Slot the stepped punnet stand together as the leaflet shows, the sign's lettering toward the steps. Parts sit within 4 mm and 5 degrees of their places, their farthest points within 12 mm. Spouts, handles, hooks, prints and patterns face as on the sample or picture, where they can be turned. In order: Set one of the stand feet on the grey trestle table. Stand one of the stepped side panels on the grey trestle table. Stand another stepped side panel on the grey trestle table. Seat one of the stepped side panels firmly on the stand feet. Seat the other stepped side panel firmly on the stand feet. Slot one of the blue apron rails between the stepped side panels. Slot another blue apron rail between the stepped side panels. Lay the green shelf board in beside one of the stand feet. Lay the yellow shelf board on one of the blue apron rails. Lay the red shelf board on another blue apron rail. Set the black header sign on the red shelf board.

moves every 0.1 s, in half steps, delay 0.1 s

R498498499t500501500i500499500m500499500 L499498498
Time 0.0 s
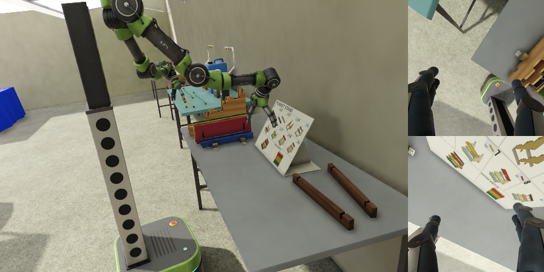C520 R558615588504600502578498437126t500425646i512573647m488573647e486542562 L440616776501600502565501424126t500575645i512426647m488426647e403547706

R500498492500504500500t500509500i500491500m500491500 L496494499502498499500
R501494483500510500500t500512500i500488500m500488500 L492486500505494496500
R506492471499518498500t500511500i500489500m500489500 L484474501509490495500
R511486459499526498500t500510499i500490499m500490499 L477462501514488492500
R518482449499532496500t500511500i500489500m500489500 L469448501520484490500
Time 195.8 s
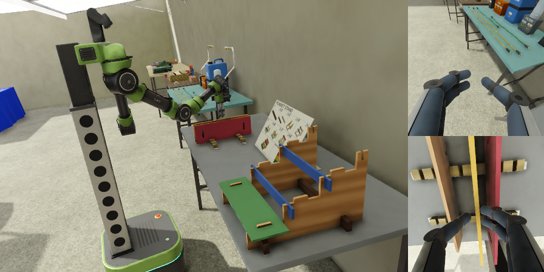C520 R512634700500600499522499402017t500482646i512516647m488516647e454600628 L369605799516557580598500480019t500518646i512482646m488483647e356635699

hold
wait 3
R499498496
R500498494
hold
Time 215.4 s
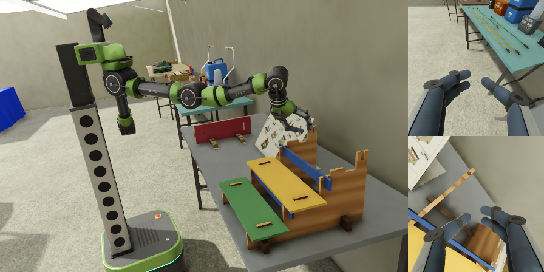C520 R587597512568573504566441454017t500482646i512516647m488516647e484558540 L369604799516557580598500480019t500518646i512482646m488483647e356635700

R533492638525534515500
R525500641524532516500
R517508641522532518500
R509516641518530520500
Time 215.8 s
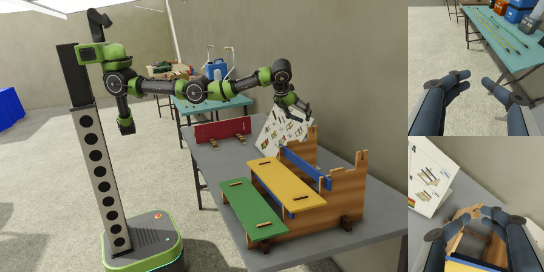C520 R593596538560580501559456432017t500482646i512516647m488516647e488558551 L369604799516557580598500480019t500518646i512482646m488483647e356635700

R503518641516528520500
R496520641516526518500
R488524641514524519500
R481526639514522519500
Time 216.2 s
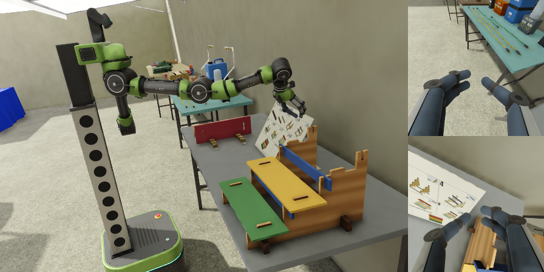C520 R593600562551586499551469420017t500482646i512516647m488516647e490562562 L369604799516557580598500480019t500518646i512482646m488483647e356635700

R475526639512520519500
R468526637510520520500
R461526635508518521500
R456524632508518519500
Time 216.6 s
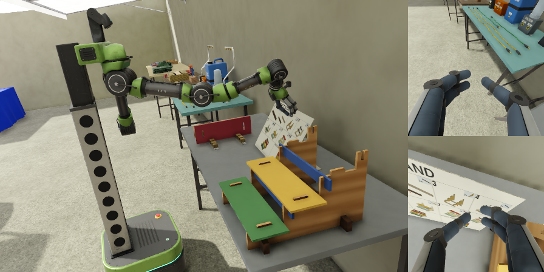C520 R588605585541591499544480413017t500482646i512516647m488516647e489569574 L369604799516557580598500480019t500518646i512482646m488483647e356635700

R451524629506518519500
R445522629506516519500
R440520627505516517500
R435520626505514517500
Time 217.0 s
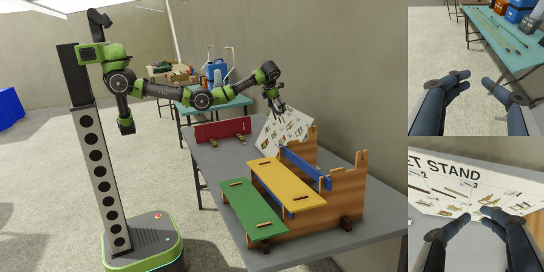C520 R581608603532595499538486409017t500482646i512516647m488516647e486577584 L369604799516557580598500480019t500518646i512482646m488483647e356635700

R430518623503514516500
R425516620503512516500
R420514618503512516500
R417512614503512516500
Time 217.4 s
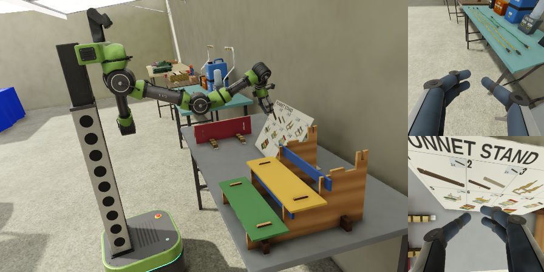C520 R568612627522598498531491405017t500482646i512516647m488516647e481585595 L369604799516557580598500480019t500518646i512482646m488483647e356635700

R415510613502512514500
R412508612502510512500
R409508609502508512500
R407508607502508512500
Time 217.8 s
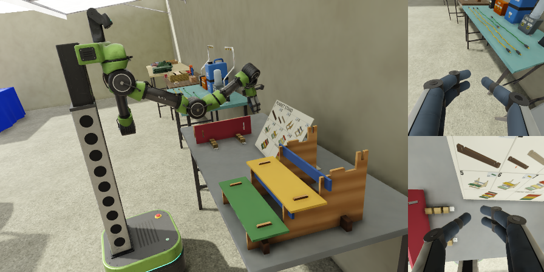C520 R554614646514599498526494404017t500482646i512516647m488516647e475592604 L369605799516557580598500480019t500518646i512482646m488483647e356635700

R406506605502508512500
R406508605502506512500
R406508603501504510500
R404512604503504510500
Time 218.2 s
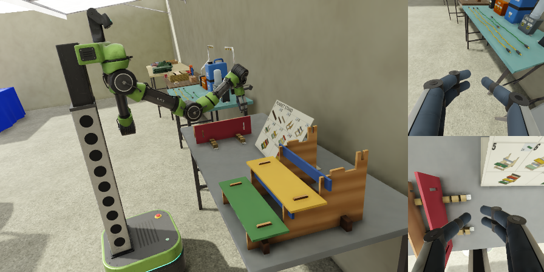C520 R538615663507600498522496403017t500482646i512516647m488516647e468596613 L369605799516557580598500480019t500518646i512482646m488483647e356635700

R404516604503504510500
R405522601503502510500
R410534598502500508500
R420548589502500508500
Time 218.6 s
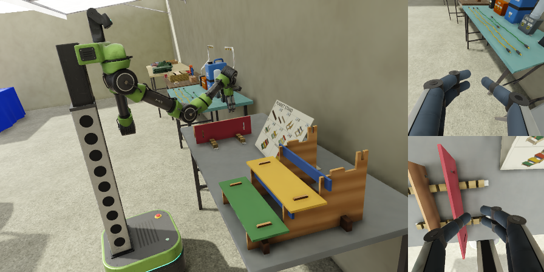C520 R524618679503600498521498402017t500482646i512516647m488516647e460600620 L369605799516557580598500480019t500518646i512482646m488483647e356635700

R440564566
R462570541
R482566518502500501500
R493552504
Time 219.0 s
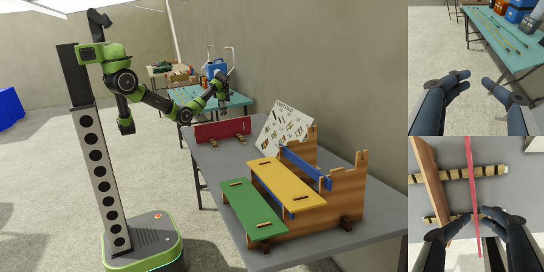C520 R515628690500600499521499402017t500482646i512516647m488516647e455604623 L369605799516557580598500480019t500518646i512482646m488483647e356635699

R498532499
hold
hold
hold
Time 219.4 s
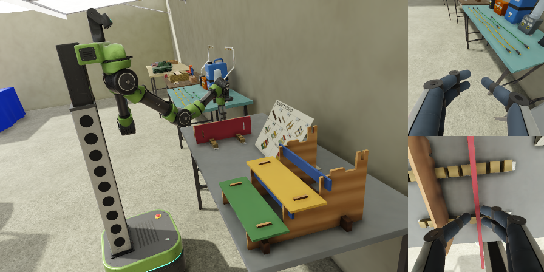C520 R514634690500600500521500402017t500482646i512516647m488516647e454605622 L369605799516557580598500480019t500518646i512482646m488483647e356635699

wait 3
R501498496
hold
hold
R499498496
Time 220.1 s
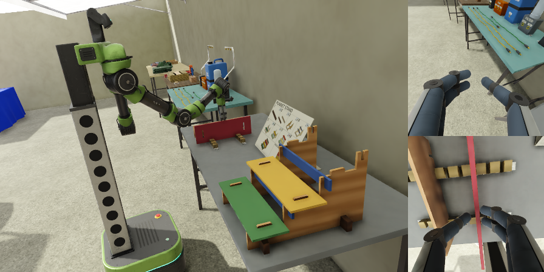C520 R514634690500600500521500402017t500482646i512516647m488516647e454605622 L369605799516557580598500480019t500518646i512482646m488483647e356635700

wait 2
R499516496
R497532497
R496544495502498499500
R496540495
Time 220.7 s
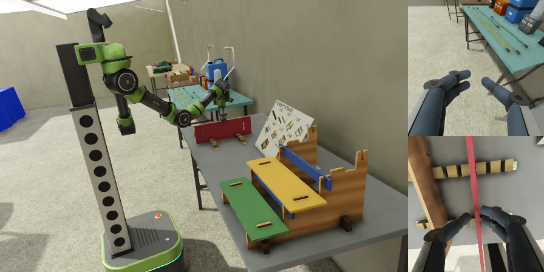C520 R514639690500600500522500402017t500482646i512516647m488516647e453607621 L369605799516557580598500480019t500518646i512482646m488483647e356635700

R496528495
hold
R499504498
R499500498
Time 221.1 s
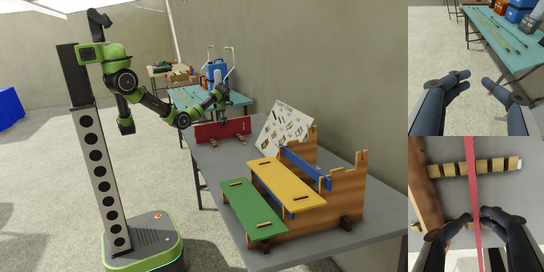C520 R514642689500600500522500402017t500482646i512516647m488516647e452608620 L369605799516557580598500480019t500518646i512482646m488483647e356635700

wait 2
Rt500506500i500494500m500495500
hold
Rt500506500i500494500m500495500
Rt500506500i500494500m500495500
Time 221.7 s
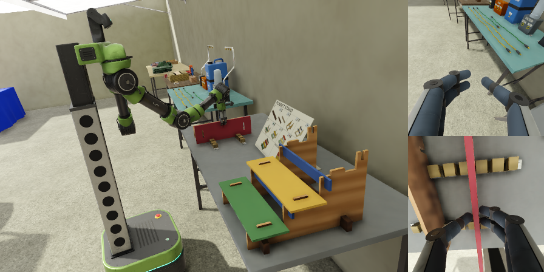C520 R514642689500600500522500402008t500487646i512512647m488513647e452608620 L369605799516557580598500480019t500518646i512482646m488483647e356635700

Rt500501500i500499500m500495500
Rt500507497i500494497m500496498
Rt500518491i500485493m500487494
Rt500528483i500478488m500480489
Rt500530481i500475487m500477488
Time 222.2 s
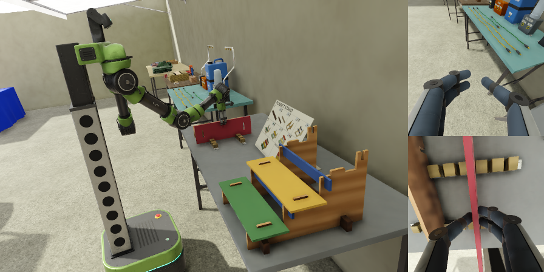C520 R514642689500600500522500402004t500489646i512510647m488510647e452608620 L369605799516557580598500480019t500518646i512482646m488483647e356635700

Rm500477488
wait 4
R499486498
R499470498
R499456498
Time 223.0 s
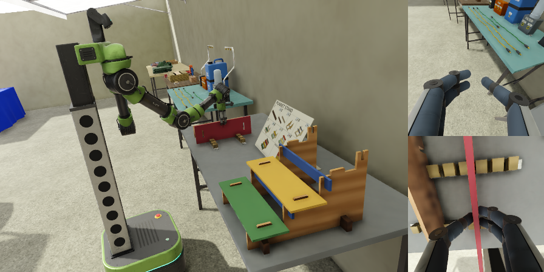C520 R514641689500600500522500402002t500490645i512510647m488510646e452608620 L369605799516557580598500480019t500518646i512482646m488483647e356635700

R498450499
R498456499
hold
R499486496
